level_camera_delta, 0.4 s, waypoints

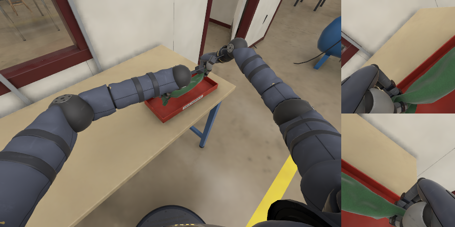R 166 485 642, -6 99 8, -58 -10 80, 0, tips 14 35 126, 20 50 125, 4 49 126, -12 47 122, -28 90 109. L -24 487 495, -6 100 8, 53 10 -84, 1, tips 15 -34 125, 19 -50 125, 4 -50 126, -13 -47 122, -28 -49 109. Base. Camera 588, 0 79 62, 100 0 0

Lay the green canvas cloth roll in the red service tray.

R500525500500501499501t503526490i499486494m501493496r500500500l500500500 L500524501499503499499t502474490i500514495m500506497r500499500l500499500 B500500500
